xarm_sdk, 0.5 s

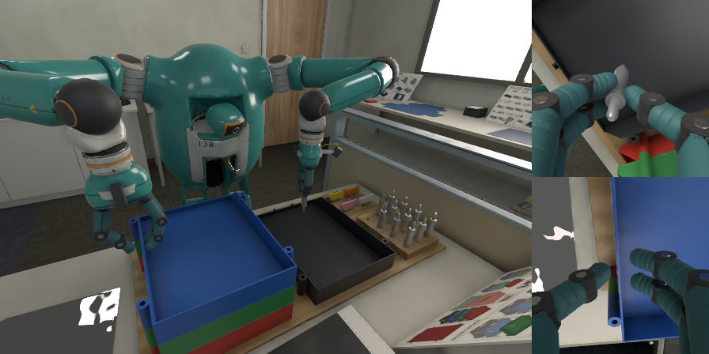R 524 -222 201, -1 6 -100, -13 99 6, 16, tips 0 -17 145, 12 16 147, -12 16 147. L 381 187 152, -5 3 -100, 92 -38 -6, 5, tips 0 11 145, 12 -11 146, -12 -11 146. Base. Camera 929 -142 516, -83 32 -46, 35 94 2
right.set_servo_cartesian([524.3, -221.9, 201.3, 176.5, 0.0, -172.8])
right.set_gripper_position(105)
right.move_thumb(0.0, -16.8, 145.4)
right.move_index(11.5, 15.9, 146.9)
right.move_middle(-11.5, 15.9, 146.9)
left.set_servo_cartesian([380.5, 187.2, 152.3, -176.6, -0.4, 67.7])
left.set_gripper_position(35)
left.move_thumb(0.0, 11.5, 145.0)
left.move_index(11.5, -10.5, 145.9)
left.move_middle(-11.5, -11.2, 146.3)
base.move(0.0, 0.0, 0.0)

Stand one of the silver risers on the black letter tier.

right.set_servo_cartesian([524.3, -221.8, 201.3, 176.5, 0.0, -172.8])
right.set_gripper_position(104)
right.move_thumb(0.0, -17.1, 145.5)
right.move_index(11.5, 15.6, 147.0)
right.move_middle(-11.5, 15.6, 147.0)
left.set_servo_cartesian([359.8, 92.2, 152.1, -176.7, -0.3, 67.6])
left.set_gripper_position(0)
left.move_thumb(0.0, 2.5, 141.0)
left.move_index(11.5, -3.5, 142.9)
left.move_middle(-11.5, -3.2, 143.3)
base.move(0.1, 0.0, 0.0)
